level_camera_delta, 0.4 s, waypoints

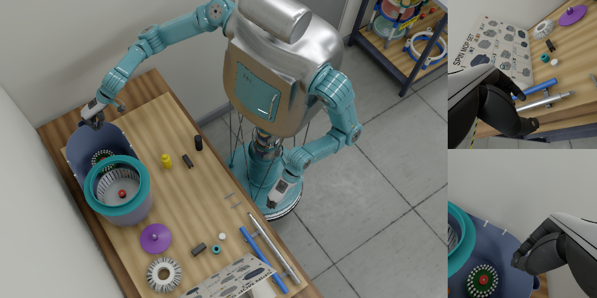R -497 1455 848, -3 99 -16, -95 -8 -30, 0, tips 15 39 124, 17 50 125, 6 44 69. L 164 1587 605, 0 100 0, 57 -1 82, 22, tips 15 -21 124, 15 -72 125, 6 -43 74. Base. Camera 1775, -1 89 46, 100 2 0

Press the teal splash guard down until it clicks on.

R500500499500500500500t500505499i501498499m500500501 L500500499500500500500t500500500i500500500m500500500 B498496458
